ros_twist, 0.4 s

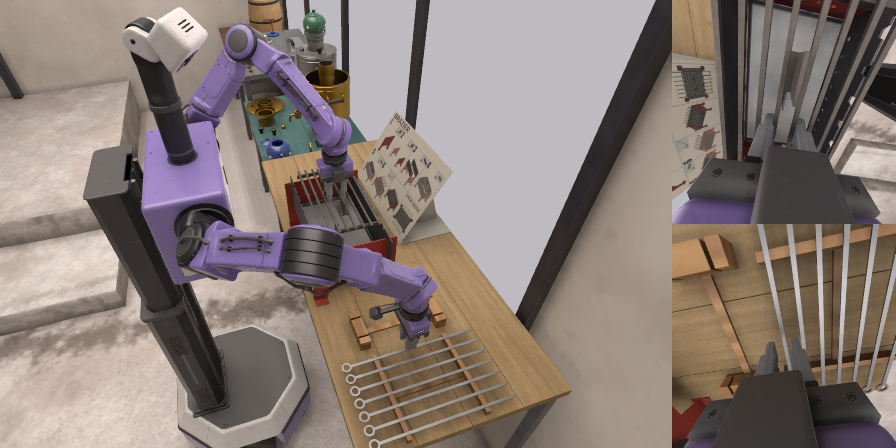R 484 -387 68, 1 0 -100, 1 -100 0, 21. L 426 26 239, 0 0 -100, -100 1 0, 30. Base. Camera 163 -889 991, 20 71 -67, 95 -30 -3

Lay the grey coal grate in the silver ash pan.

right_twist: {linear: {x: 0.000, y: 0.000, z: 0.000}, angular: {x: 0.00, y: 0.00, z: 0.00}}
right_gripper: {position: 0.021}
left_twist: {linear: {x: 0.000, y: 0.004, z: -0.090}, angular: {x: 0.00, y: -0.02, z: 0.00}}
left_gripper: {position: 0.000}
cmd_vel: {linear: {x: 0.000, y: 0.000}, angular: {z: 0.000}}
